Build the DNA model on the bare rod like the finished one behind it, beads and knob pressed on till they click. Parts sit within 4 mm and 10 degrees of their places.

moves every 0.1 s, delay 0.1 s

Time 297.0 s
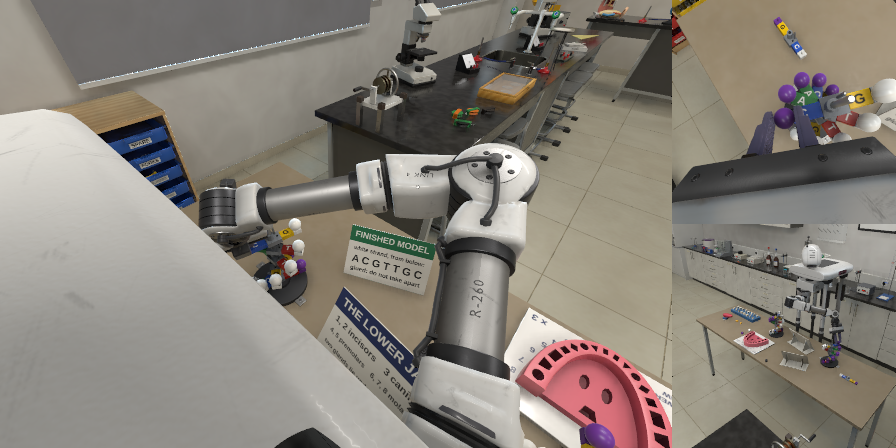C542 R449621361483584551590492543028e545552319 E544543

hold
R500519499
hold
R499519499
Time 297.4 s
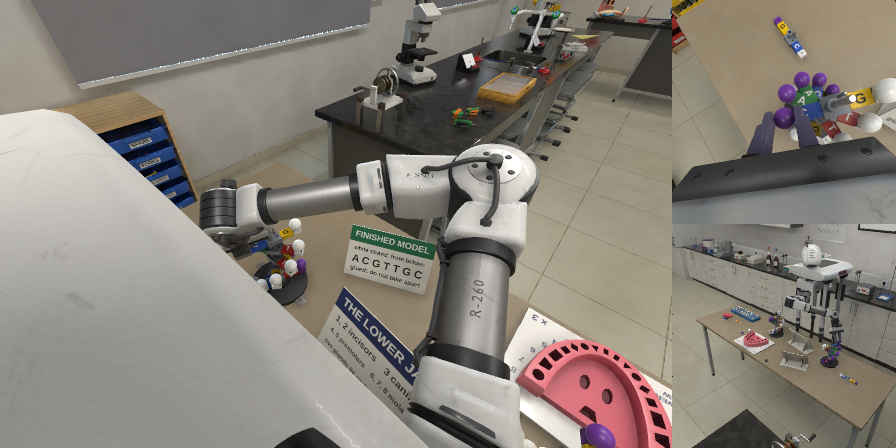C542 R449621361483584551590492543028e545553319 E544543

hold
hold
R500515499
R500511499
R500506499
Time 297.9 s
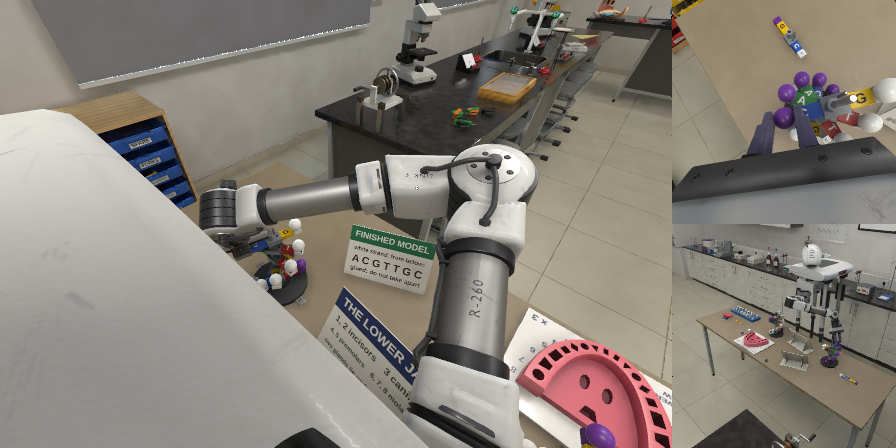C543 R449621361483584551590492542027e545553319 E544543

R499501499497500500500
R500497499497500502500
R500494500496500504500
R500493500497500504500
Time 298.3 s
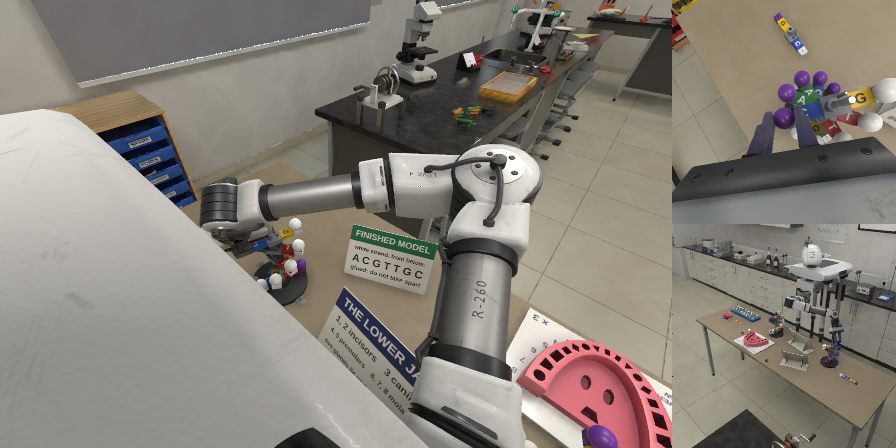C543 R450620360482586548590495543027e547553317 E544543

R500494500
hold
R500499500500500500500
hold
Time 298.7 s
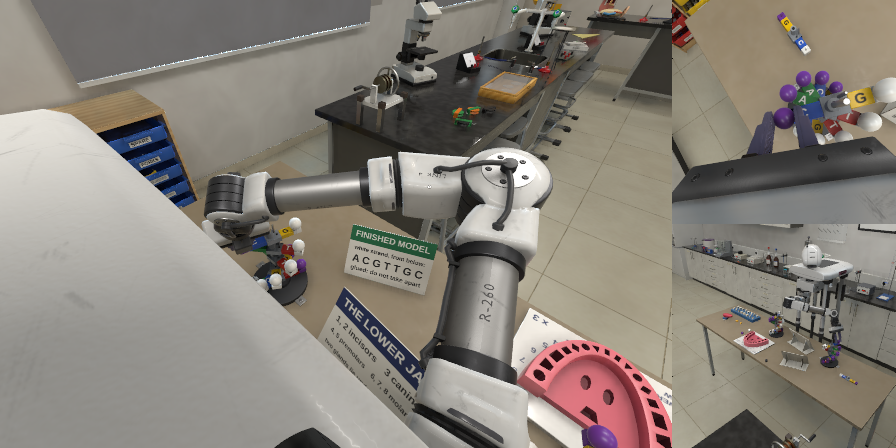C543 R450618360479586546590499543027e548553317 E544543

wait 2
R500503500
R500505500500500500510
R500505500
hold
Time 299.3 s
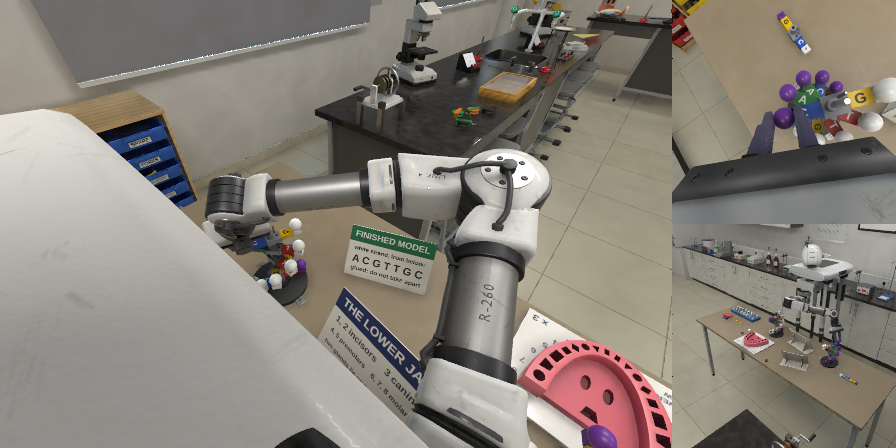C543 R450619360479586546590500543027e549554317 E544543

hold
hold
hold
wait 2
R501496499
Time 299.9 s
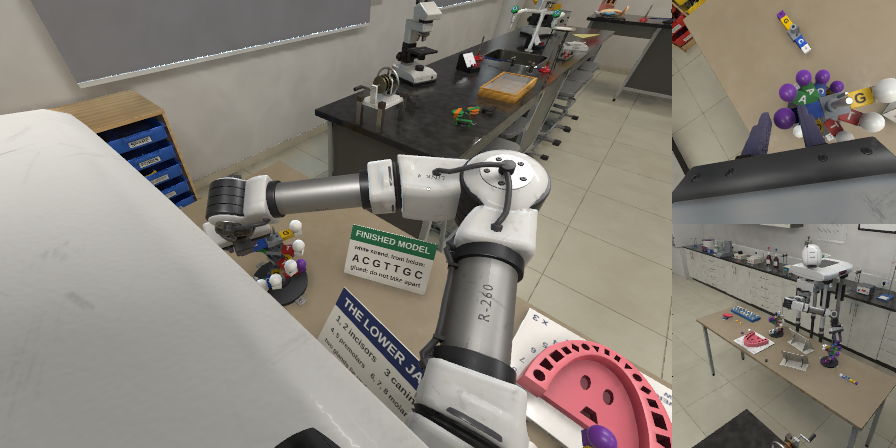C543 R450620360479586546590500543037e549554317 E544543

R502491497500500500503
R503483494500499500500
R502478493499498500500
R495480498498497499500
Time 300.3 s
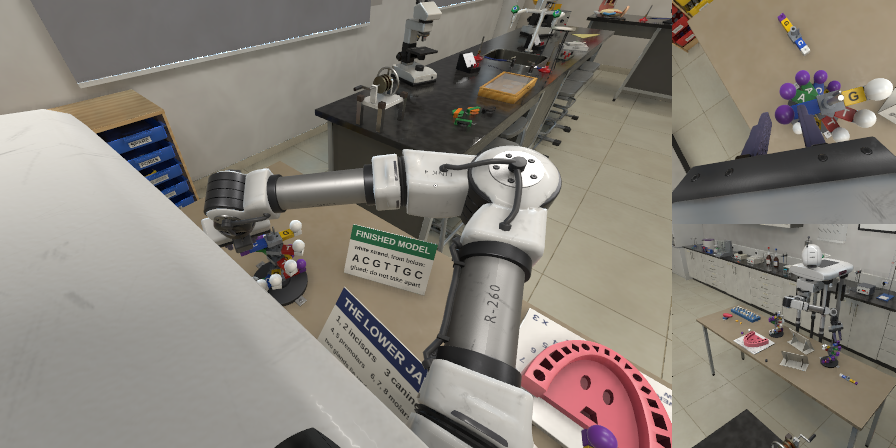C543 R451615358478586545590500544037e550552316 E544543

R487488505498495499500
R479501514497494499500
R474511521497493499500
R471520528497493499500
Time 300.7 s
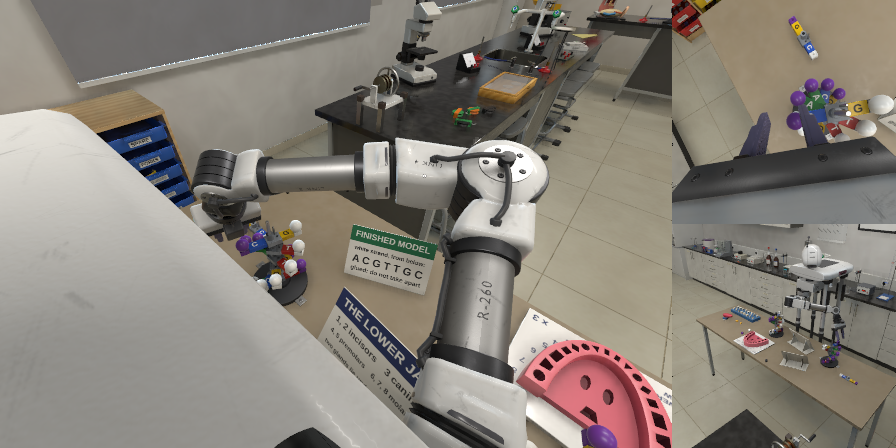C543 R445612362477588541587500550040e546551317 E544543

R471526533498493498500
R476530538498493498500
R482531540498493499500
R492532542498493499500
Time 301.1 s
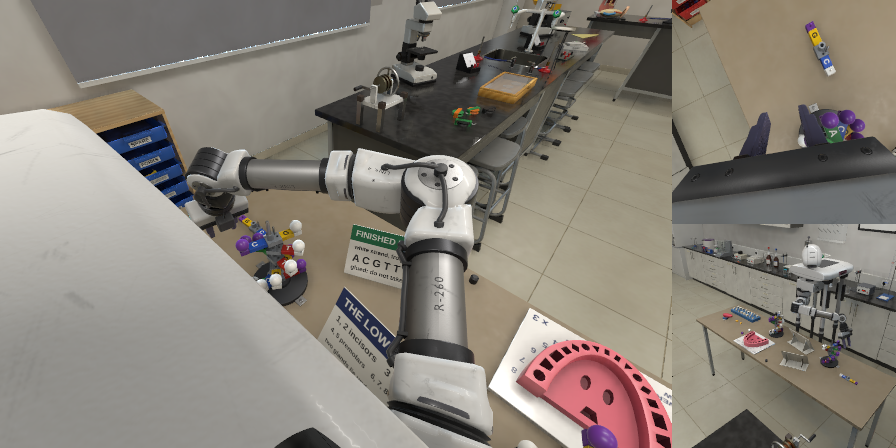C543 R434622376475590535581500558040e533560324 E544543

R501532543498493498500
R511531544498493498500
R517530542498493499500
R522530540498494499500
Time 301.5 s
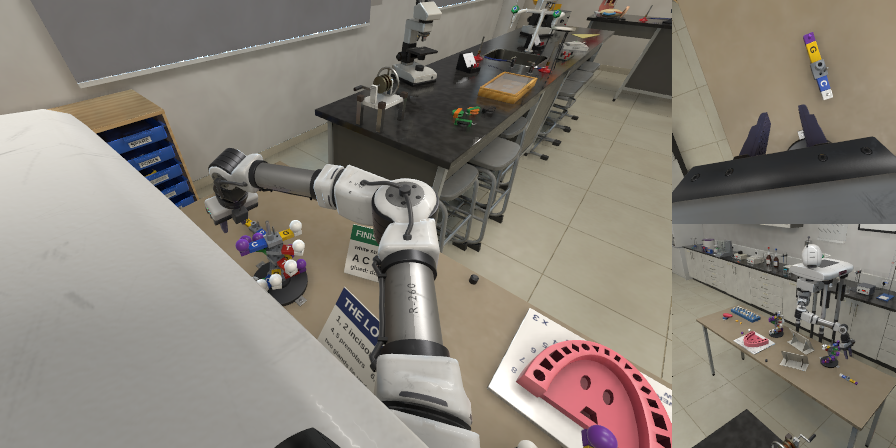C543 R436635393474592529575500566040e525571327 E544543

R522529536498494498500
R519526529499494498500
R514523521499495499500
R508517513500497499500
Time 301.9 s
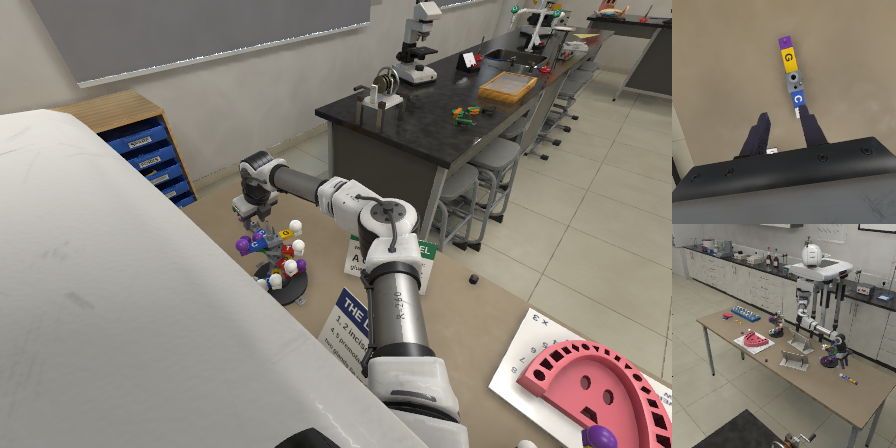C543 R444646406474594524569501573040e520580328 E544543

R503512507
R500506502
R500502500500500500500
hold
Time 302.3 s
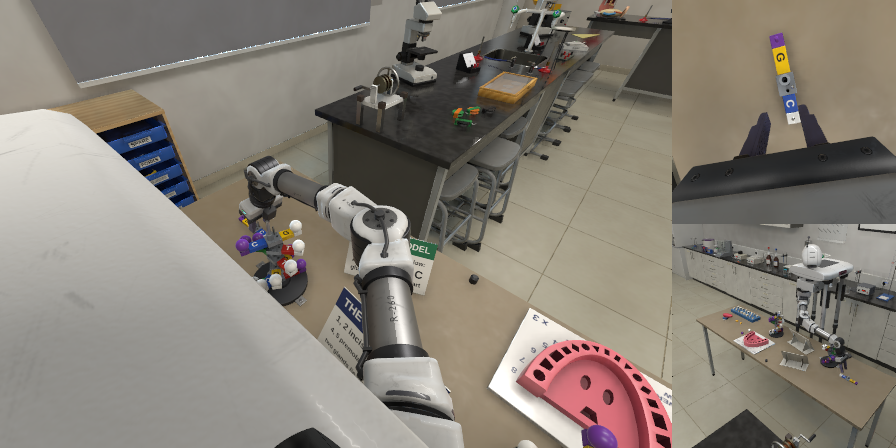C543 R445650409474594523567500574040e518584328 E544543

R500500500
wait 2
R500501503
R500504506
R499511509
R499518510
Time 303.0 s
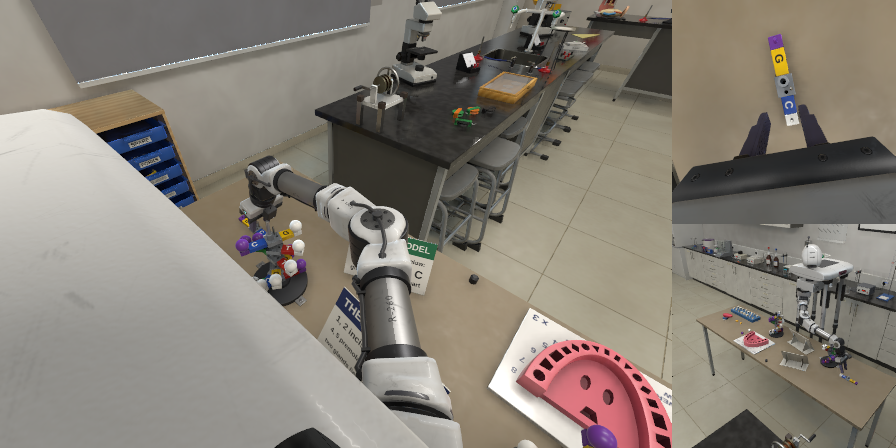C543 R445651410474594523567500574040e516585328 E544543

R499522507
R499522504
R499517501
R500511500
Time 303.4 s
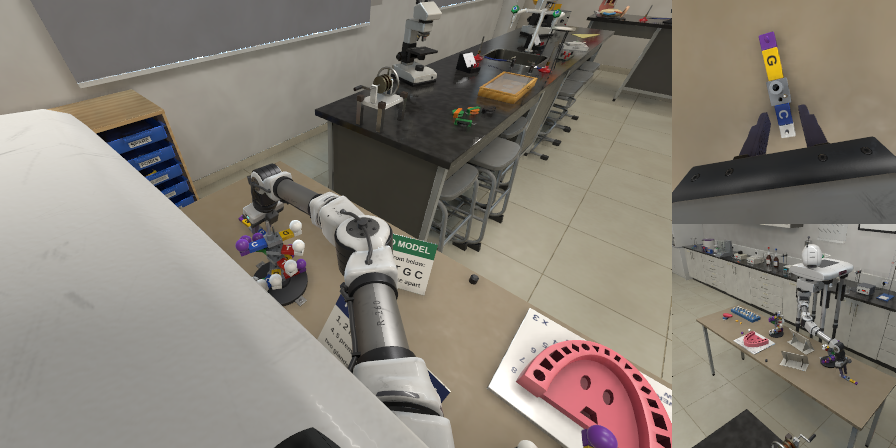C543 R445659413474594523567500574040e511589328 E544543

R500505500
hold
R500500500
R500500500500500500460
hold
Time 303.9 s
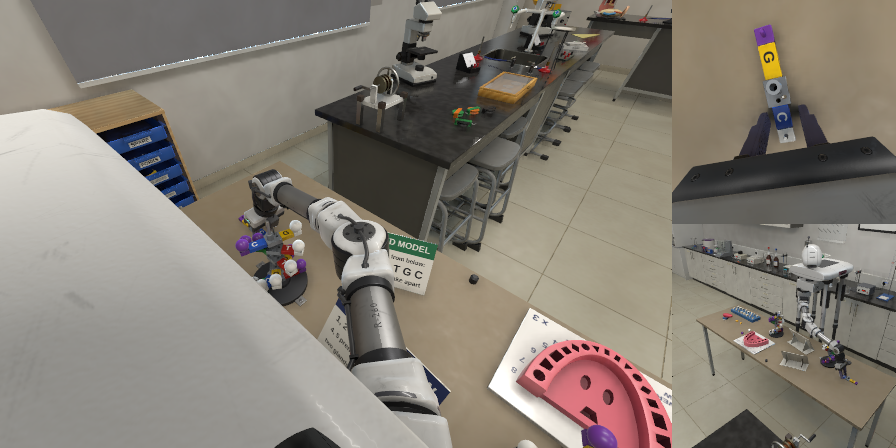C543 R445662413474594523567500574040e510591327 E544543

hold
hold
hold
hold
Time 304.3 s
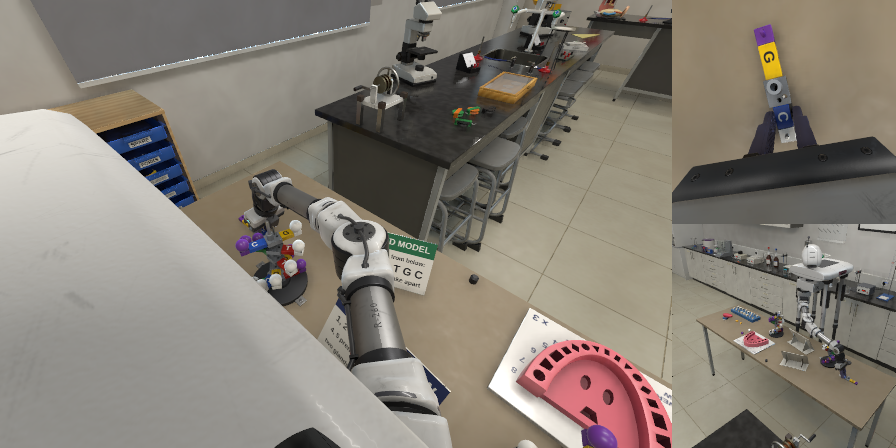C543 R445662413474594523567500574022e510591327 E544543

hold
hold
R500495500
R500490500
R500486500500498500500
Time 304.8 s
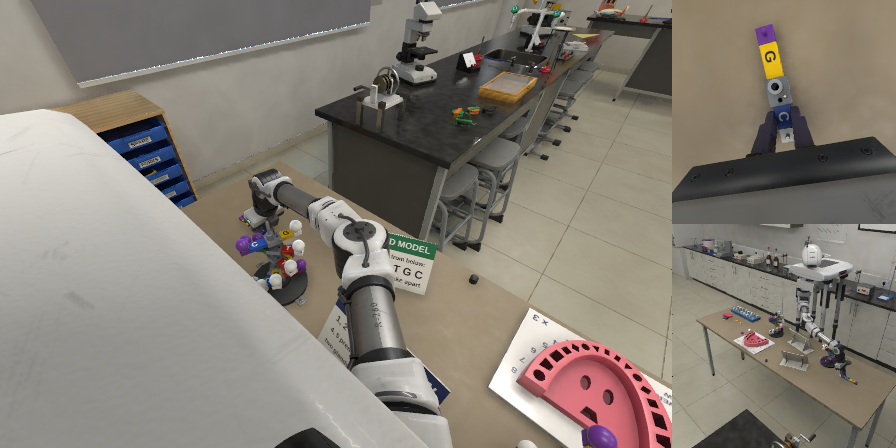C543 R445661413474594523567500574021e510591327 E544543

R501485498500495500500
R502481496500490500500
R504478494500486500500
R506474491500483501500
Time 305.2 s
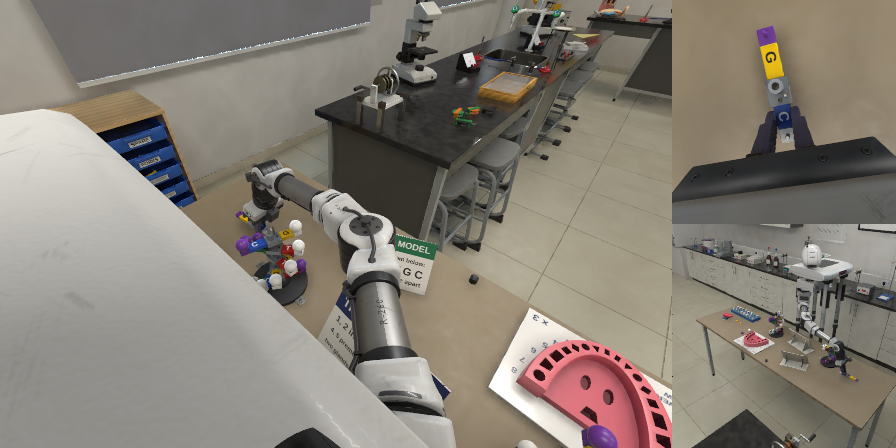C543 R446654412473594521560500580021e513588328 E544543

R507472488500481501500
R509471487500480500500
R510472485500479500500
R511472485500479500500
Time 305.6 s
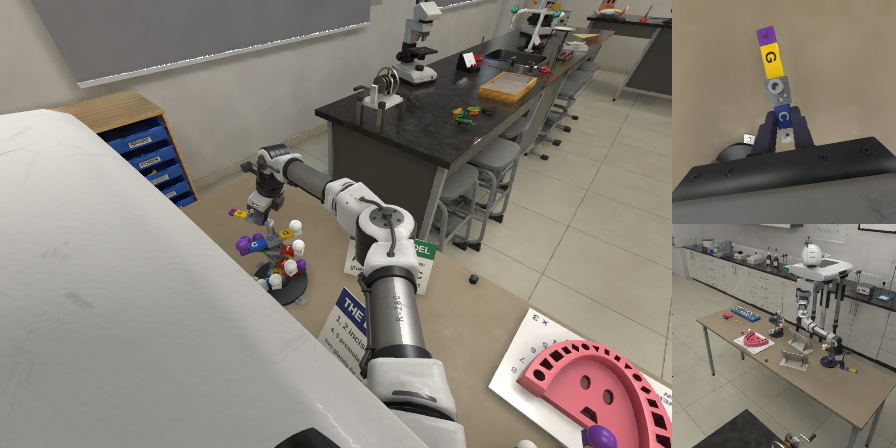C543 R449643407468594512536500593021e519583328 E544543

R512472484500480500500
R512473483500480501500
R513473483500480501500
R513473483499480500500
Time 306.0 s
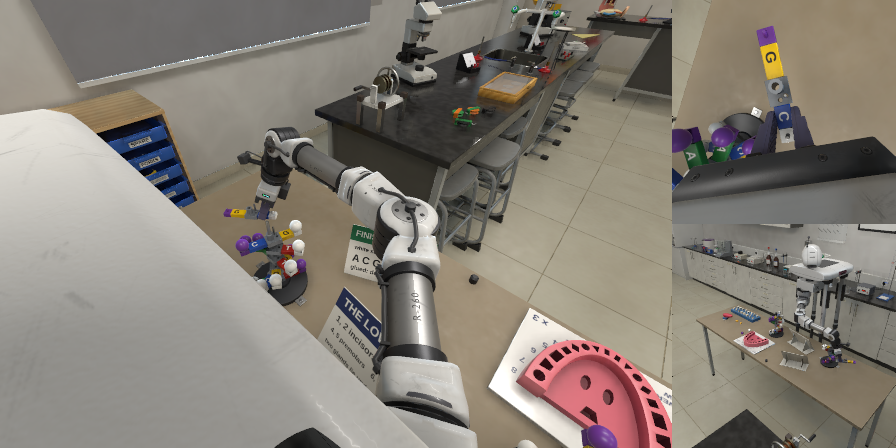C543 R453632400465594503507499600021e526579327 E544543

R512474482499480500500
R513474482500480500500
R514473482500480500500
R515473481500480500500
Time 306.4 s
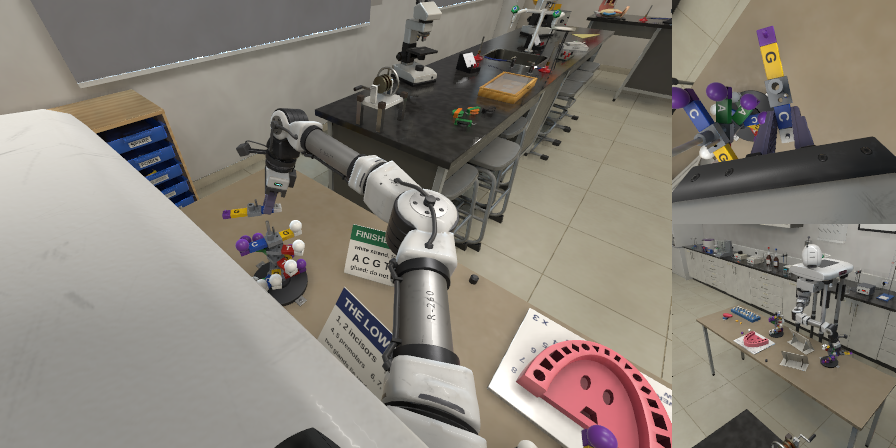C543 R459621393466594493479500598021e531575326 E544543

R515474481500480500500
R514474481500479500500
R514474482499479500500
R514475482499480500500
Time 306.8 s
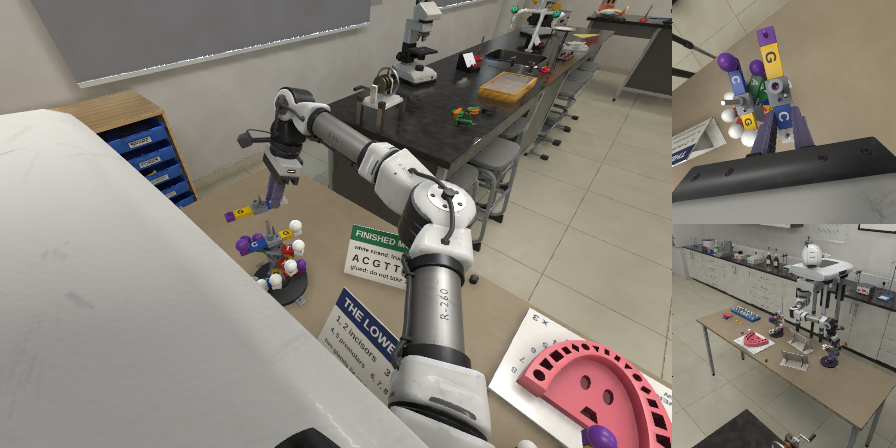C543 R464610385470594484451500587021e535570325 E544543

R515476482500480500500
R515478482500480500500
R515480483500480500500
R512487485500480500500e504485496
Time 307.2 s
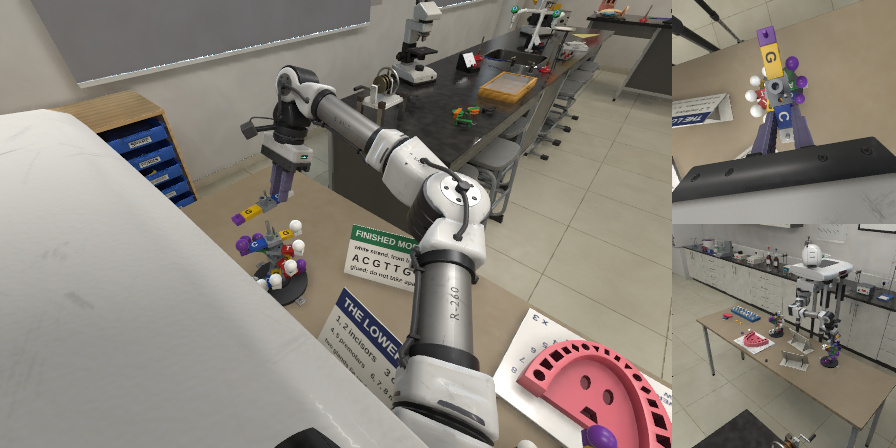C543 R470600378476594476429500570021e538566324 E544543

R510495488500481500500e503485496
R507504492499483500500e500489497
R505510495499486500500e499494499
R502511498500491500500e499498500
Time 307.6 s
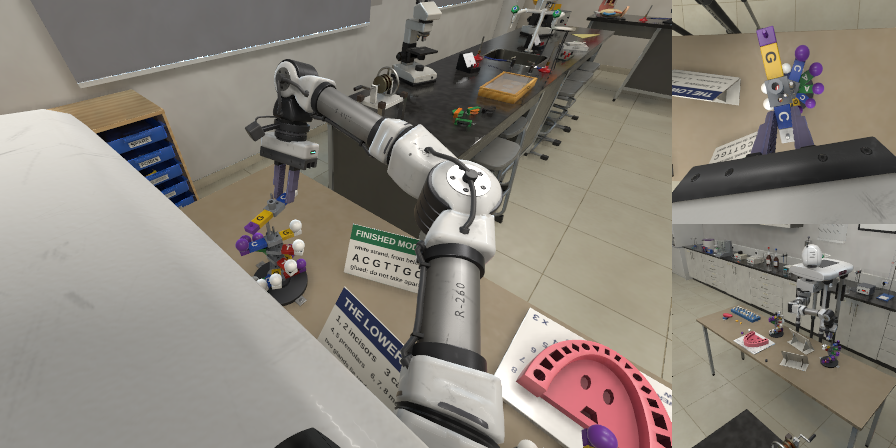C543 R474599373483594470413500549021e539560322 E544543

R501508499500495500500e500502500
R500505500e498501501
R500502500500499500500
hold
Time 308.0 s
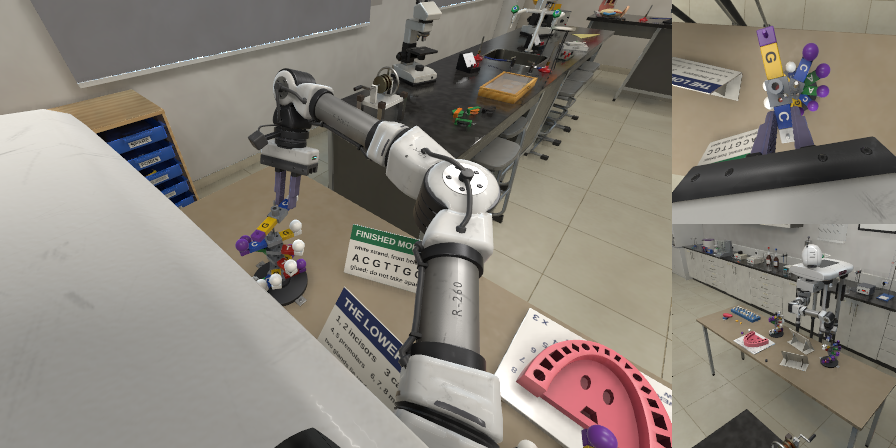C543 R474602373486594469410500543021e539560322 E544543

hold
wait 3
R496500502
R491501503499500500500
R485503504498501501500
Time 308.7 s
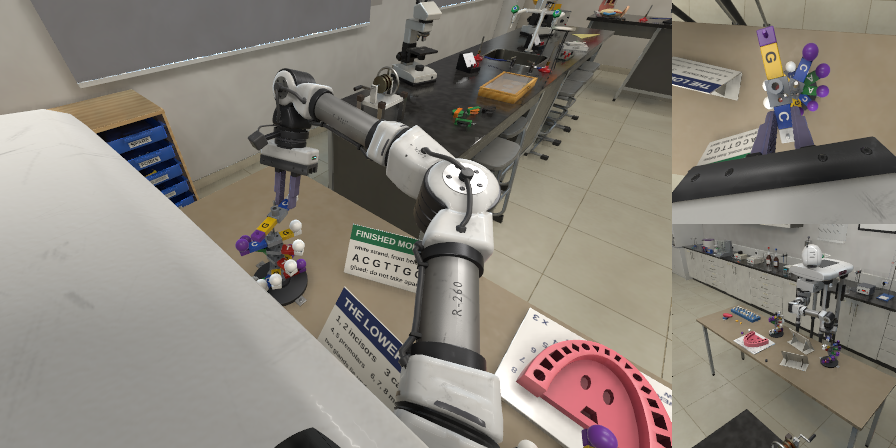C543 R474602373486594469410500543021e538560323 E544543

R484505505
R489506504
R495506501
R499507500
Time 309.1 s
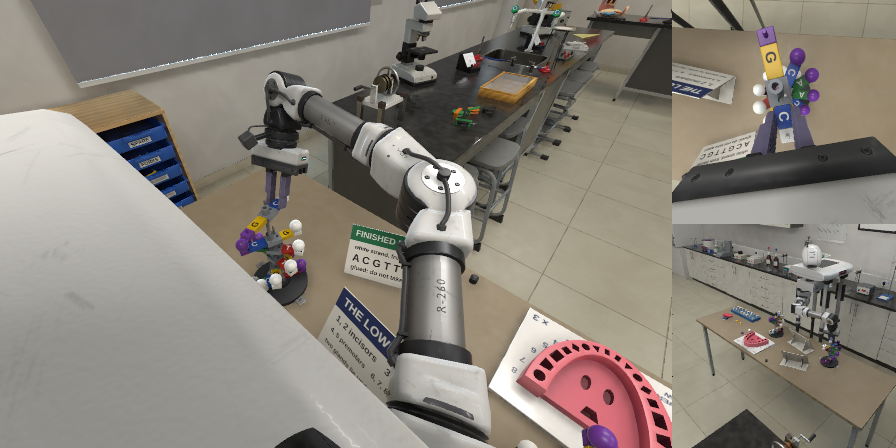C543 R469604375485593468410500544021e533561324 E544543

R500509500
R500513500
R500516500
R500517500
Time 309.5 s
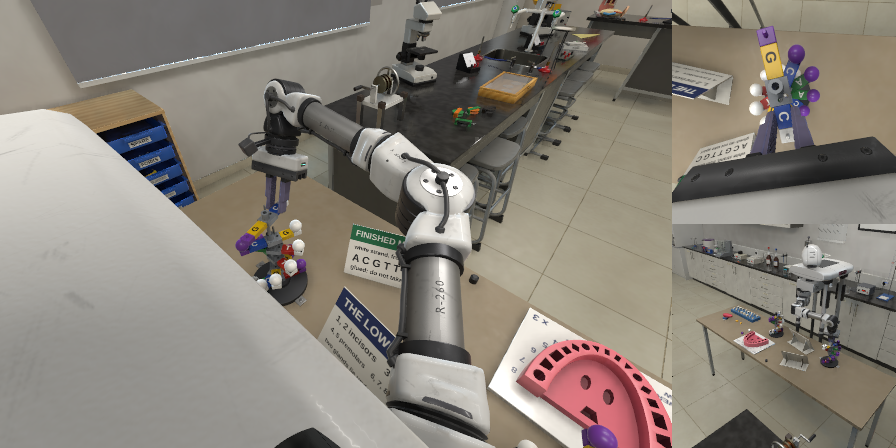C543 R468608375484593468410500544021e533563325 E544543

R500516500
R500512500
R500509500
R500505500
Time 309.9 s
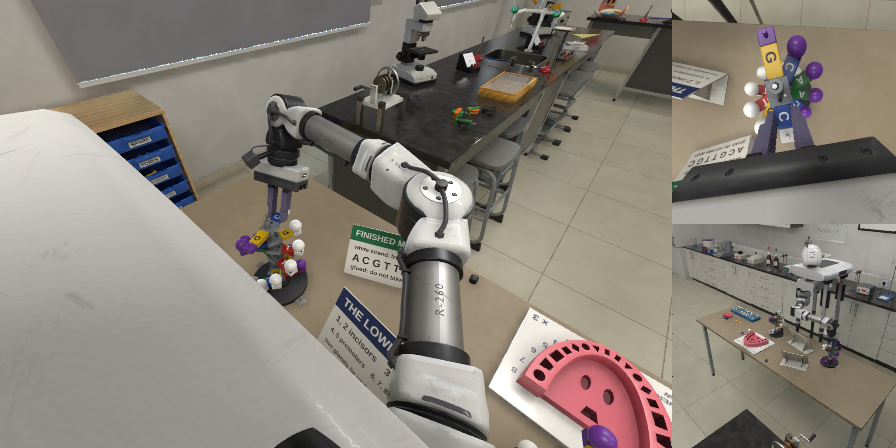C543 R468614375484593468410500544021e534567325 E544543

hold
R500500500
hold
R500500500499500500510
R500500500499500500506
hold
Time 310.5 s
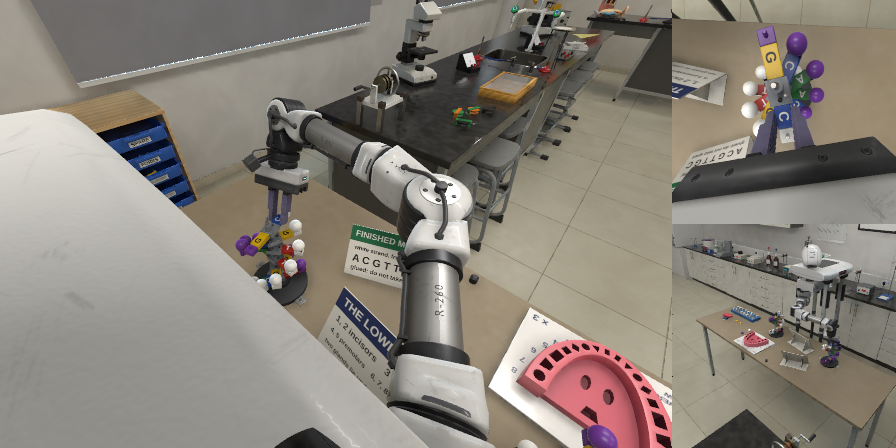C543 R468615375484593467410500544021e534567325 E544543

hold
hold
hold
R501495502
R502490503500500500521
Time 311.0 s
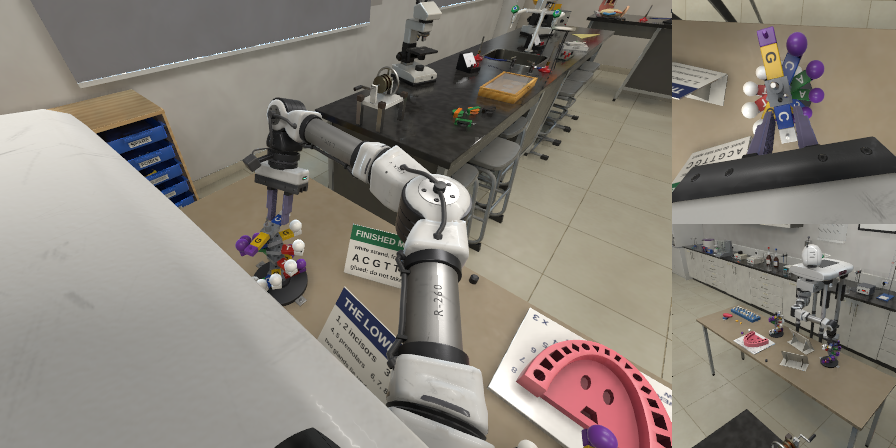C543 R468615375485593467410501544027e534568325 E544543

R504484505500501500500
R507481504501502500500
R516482498501503500500
R526486490500505500500
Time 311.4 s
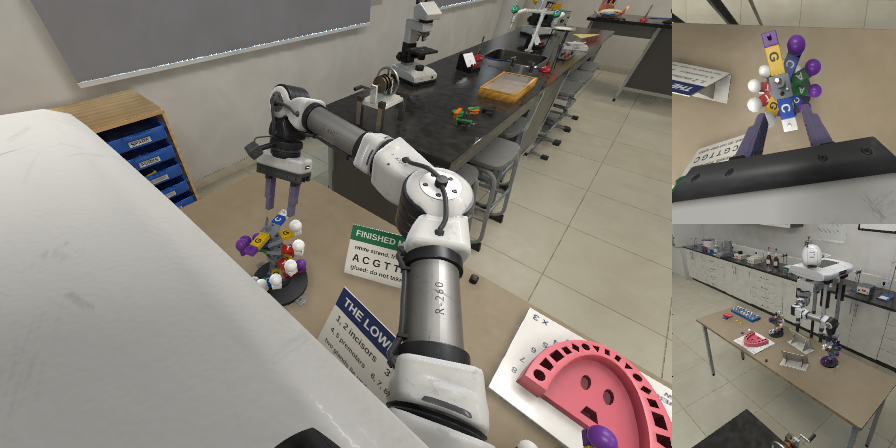C543 R471609376484593468411500545048e533565325 E544543

R537493481500506500500
R543499474500507500500
R546503469500507500500
R547506467500507500500e555500468
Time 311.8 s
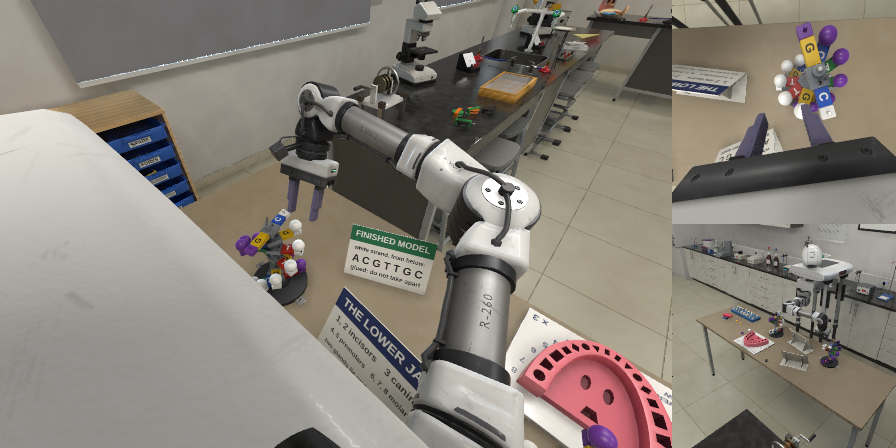C543 R486607367481593470415500553048e550563318 E544543

R547508466500507500500e552500464
R547509466500507500500e548503462
R546510467500506500500e544505460
R546510467499506500500e541505457
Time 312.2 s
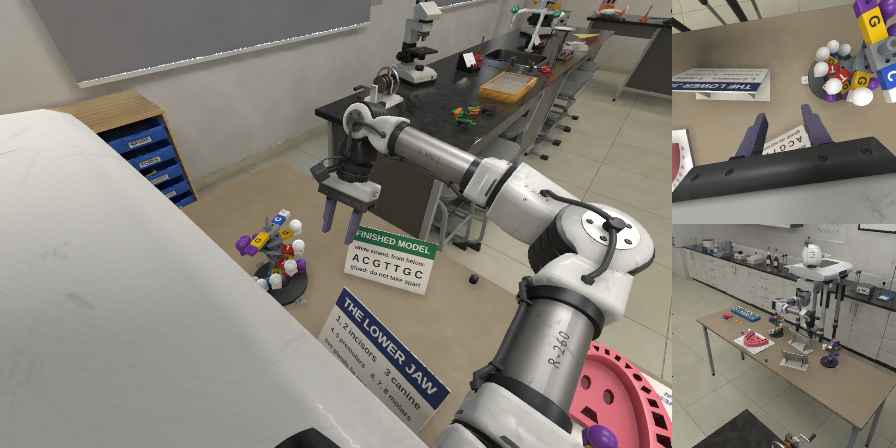C543 R505610353478594473421500561048e572563304 E544543

R546511466499506500500e538505454
R546511466500506500500
R546511467500506500500
R546510467500506500500
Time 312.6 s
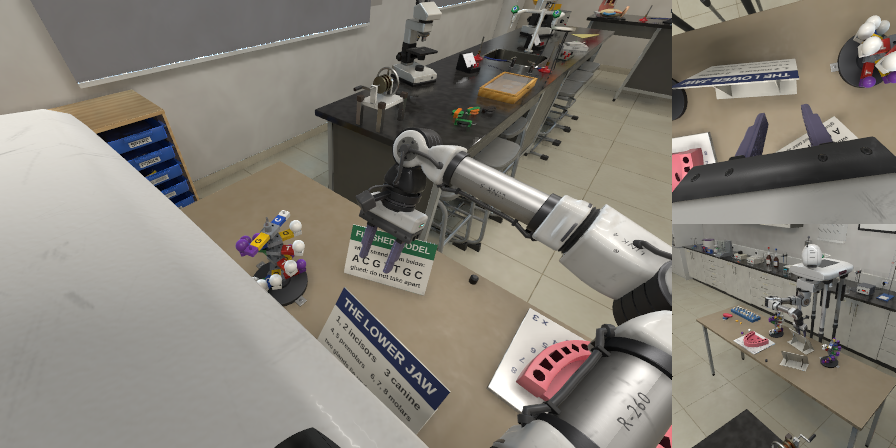C543 R524615339476594475427499568048e588566285 E544543

R546511467500506499500
R546511466500506499500
R546511466499506500500
R546511467499507500500e511503446
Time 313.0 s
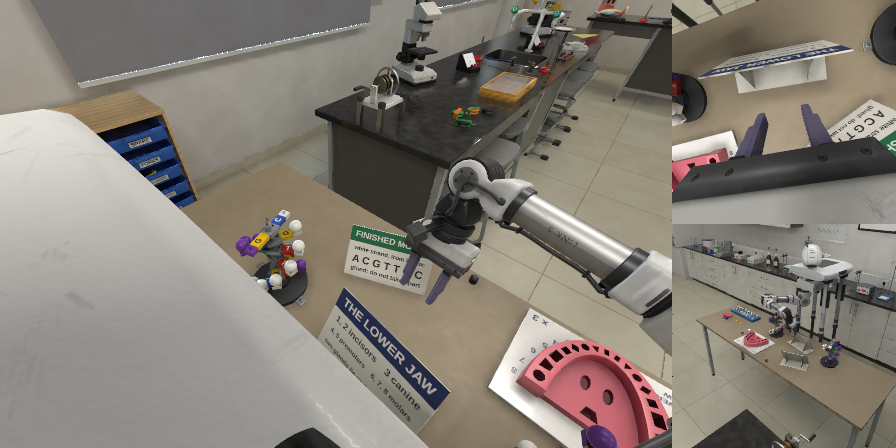C543 R543619325474594477433499574048e599569263 E544543

R546511467500507500500e507502446
R546511467500506499500e504504447
R546511466500506499500
R546511467500506500500
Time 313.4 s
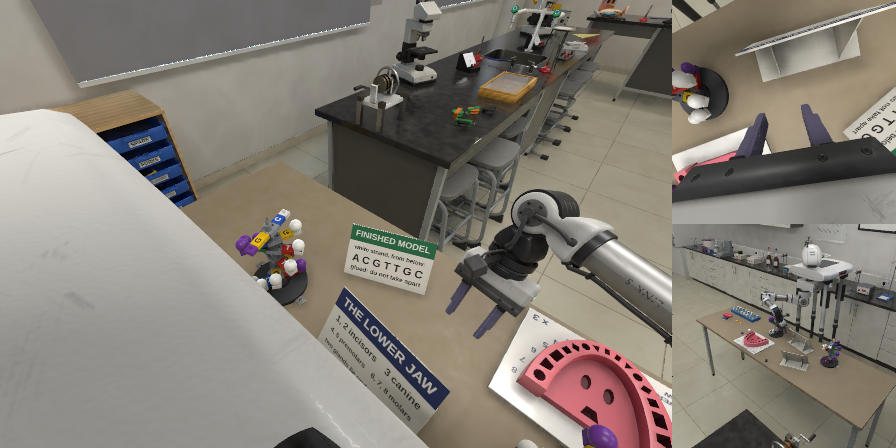C543 R561623311472594479440500580048e602571240 E544543

R546511467500506500500
R546511467500506500500
R546511466500506499500
R546511466500506499500e490492463
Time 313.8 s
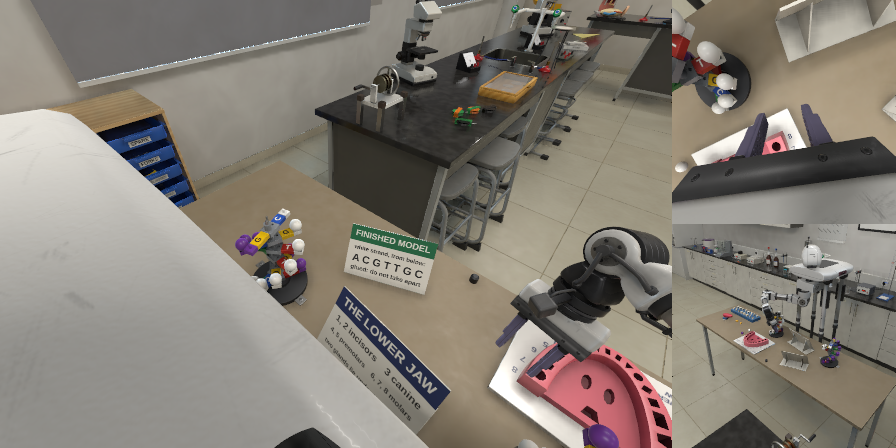C543 R580628296470594482448499585048e601574220 E544543

R545511467500506500500e489484467
R546511467499507500500e490488473
R546512467500507499500e491500477
R546511467500506499500
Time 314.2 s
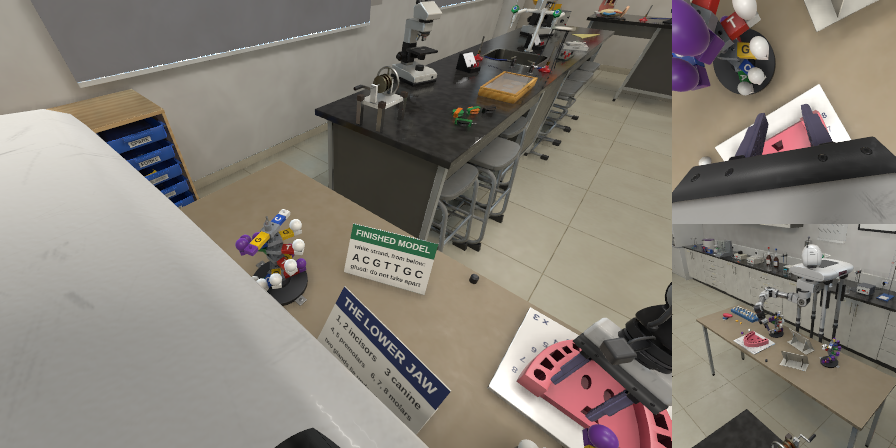C543 R599633282468594485456500590048e596572206 E544543

R546512467500506499500
R546512467500506500500
R546512467500506500500
R546512467500506499500
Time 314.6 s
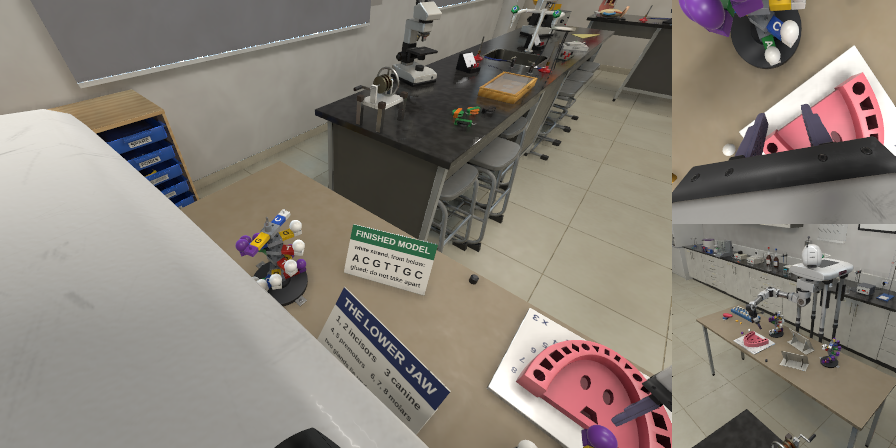C543 R618638268467594488464499593048e593574198 E544543

R546513467500507499500
R545514467500507499500
R544515467499506500500
R542515469499506499500
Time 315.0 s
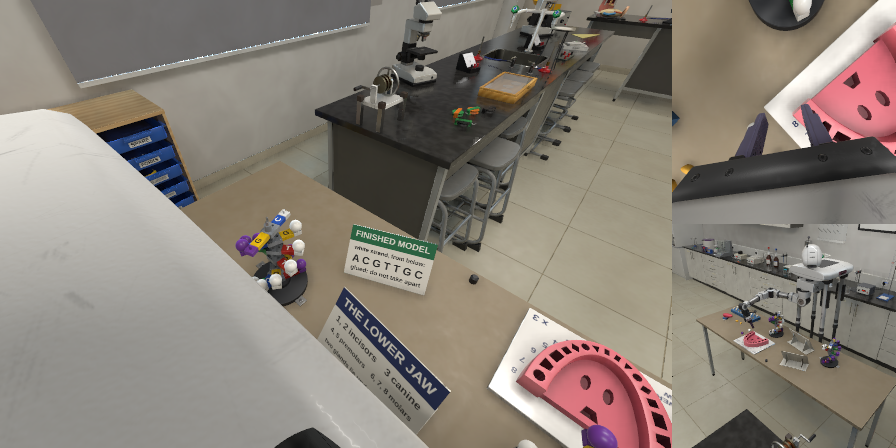C543 R636643253467594491473499596048e593577197 E544543

R536515474500506499500
R529515479500505499500
R518513487500503499500
R509510493500502499500
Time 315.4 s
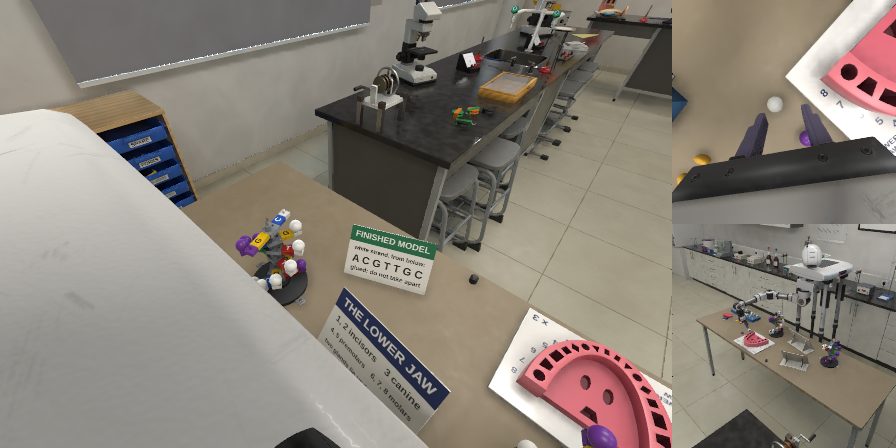C543 R650649243466594494481500598048e594581200 E544543

R503506498
hold
hold
hold
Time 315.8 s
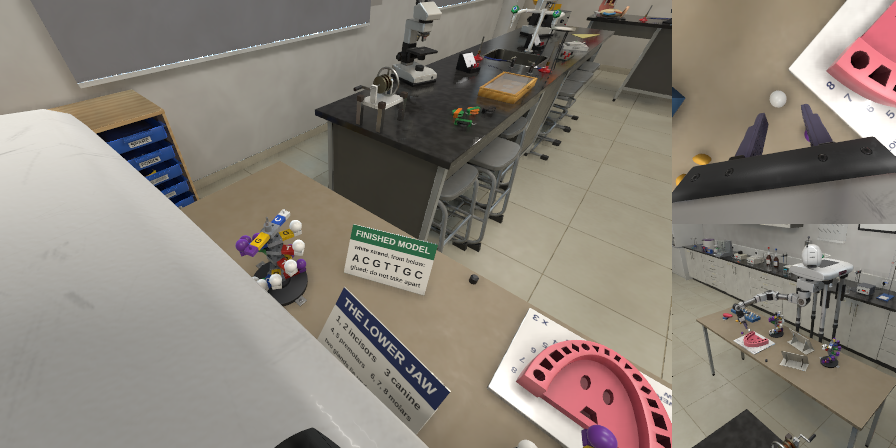C543 R651651241467594494482500598048e594582201 E544543

hold
R497500498
R493502496
R488508493
R485515491500500501500
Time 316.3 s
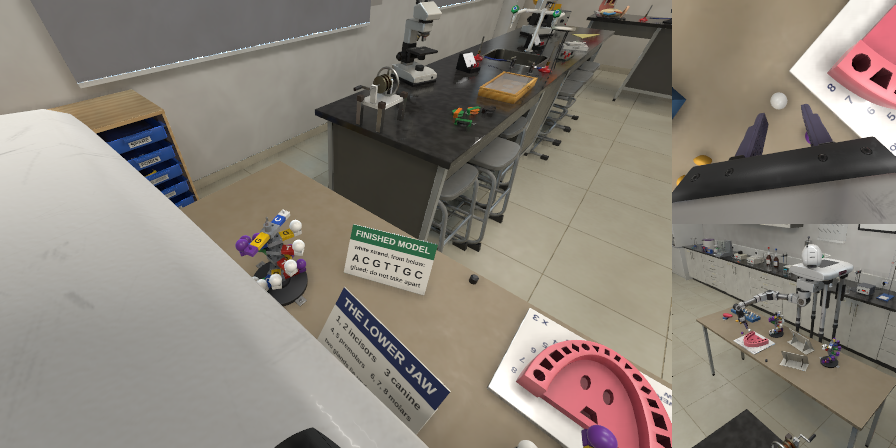C543 R650651241467594494482500598048e594582199 E544543

R489521493
R494523497
R498519499
R499513499499500500500
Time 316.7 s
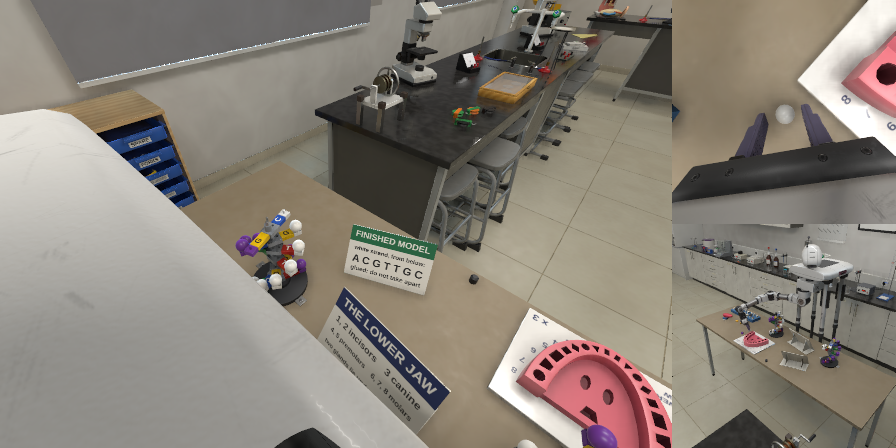C543 R646659238466594494482500598048e592586195 E544543

R500506500
hold
hold
R500499500500500500460
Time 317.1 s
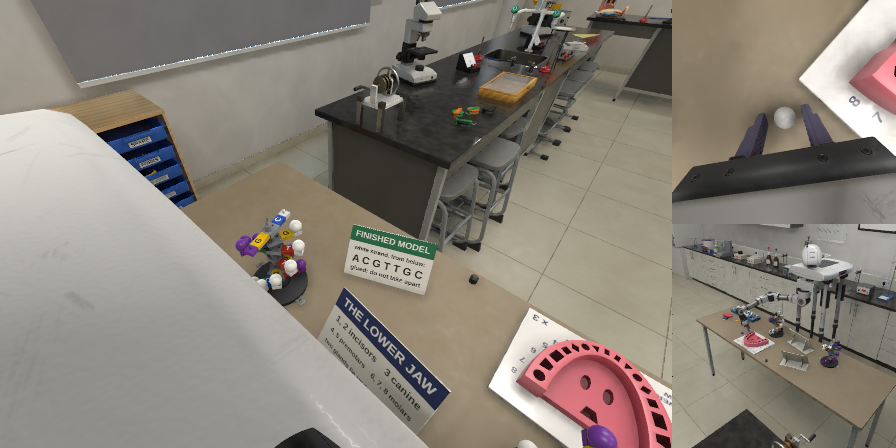C543 R645662238466594493481500598048e592587196 E544543

R500499500500500500460
R500500500500500500460
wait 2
R500500500500500500464
hold
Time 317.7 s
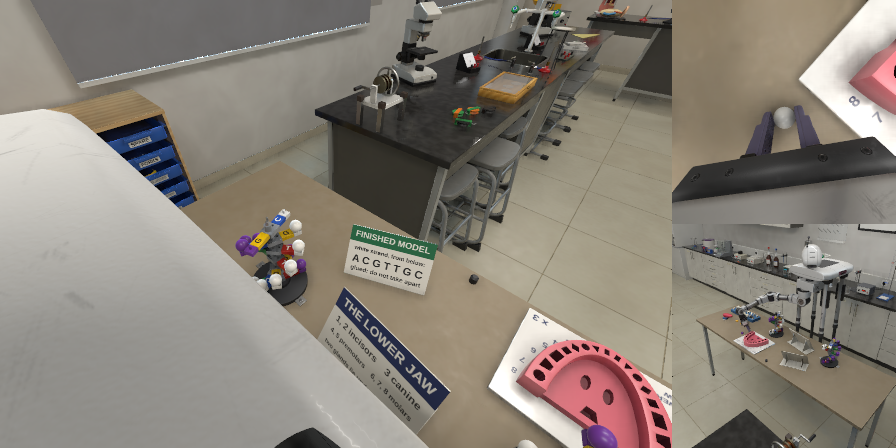C543 R645662238466594493481500598028e592587196 E544543

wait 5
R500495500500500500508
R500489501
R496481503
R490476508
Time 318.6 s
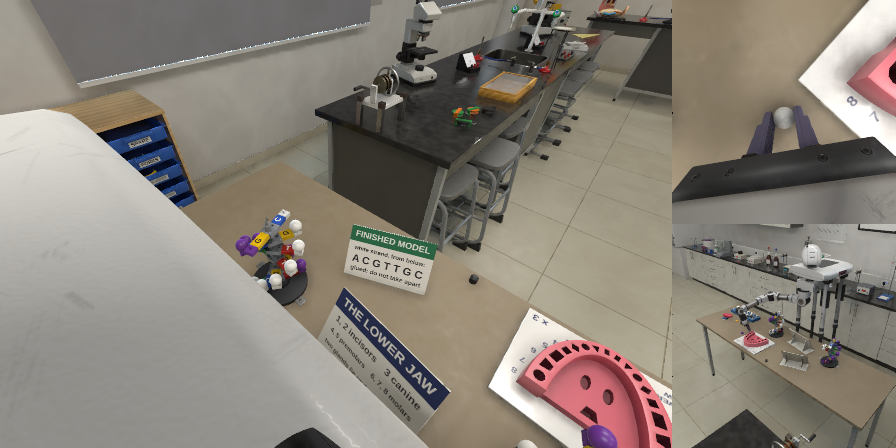C543 R645660238466594493481500598027e592586196 E544543

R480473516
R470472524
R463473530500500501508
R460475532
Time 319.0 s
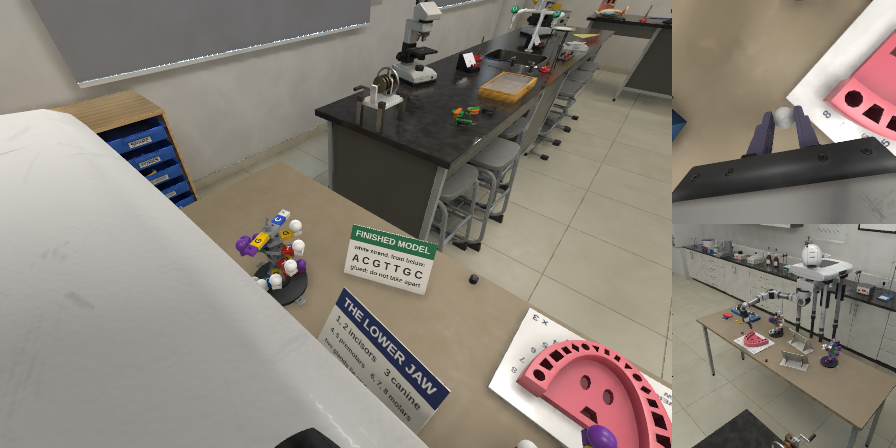C543 R638650245467594493481501598028e590581192 E544543

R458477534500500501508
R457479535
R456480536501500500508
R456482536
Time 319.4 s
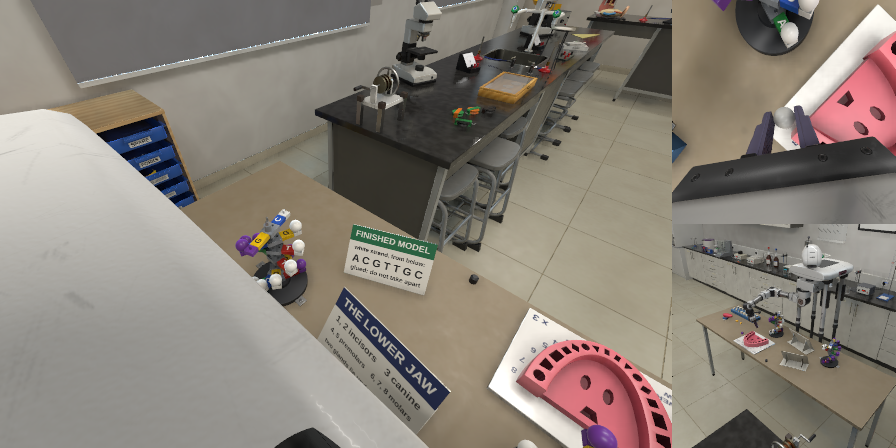C543 R621640259466594493481501598028e589576191 E544543

R456482536
R456483536
R456484536
R456484536
